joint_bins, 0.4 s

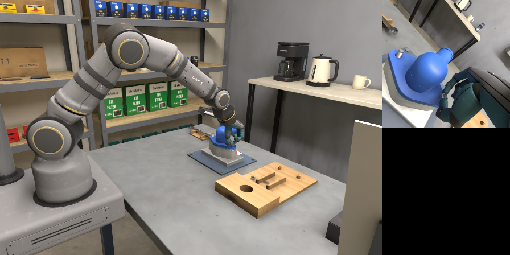R joints 30 34 24 94 -13 18 -4, 595 -72 893, 0 0 -100, 100 2 0, 2, tips 13 28 90, 17 49 93, 5 37 62. Torso joints 513. Base. Camera -43 -661 1266, 57 75 -34, 80 -60 2

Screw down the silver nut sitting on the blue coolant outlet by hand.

128 128 128 128 128 128 128 17 129 123 129 127 134 129 128 128 128 128 128 128 128
